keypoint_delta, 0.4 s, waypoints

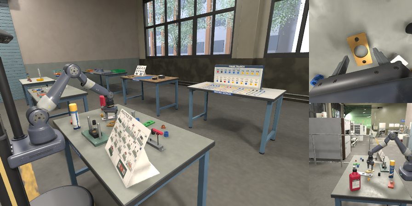R -395 539 1342, 0 100 0, -98 0 20, 74. Base. Camera 580, -1 29 96, 100 4 0

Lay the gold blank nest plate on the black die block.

R499529501499499498500499500 B500500500
